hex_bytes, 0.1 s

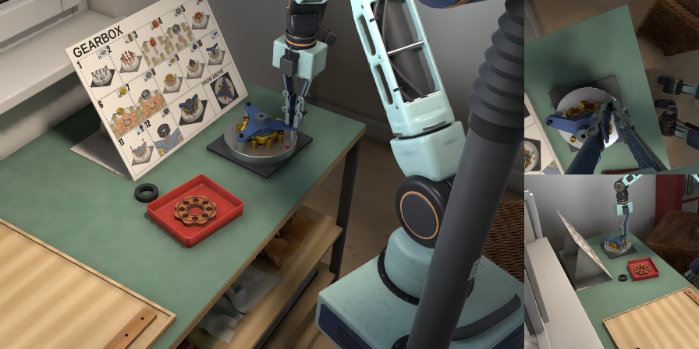R 100 814 1199, 0 100 0, 82 0 -57, 8. Base. Camera 903, 2 63 77, 100 -4 0

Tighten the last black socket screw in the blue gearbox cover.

80080080080A7F7ACBFFF800800800
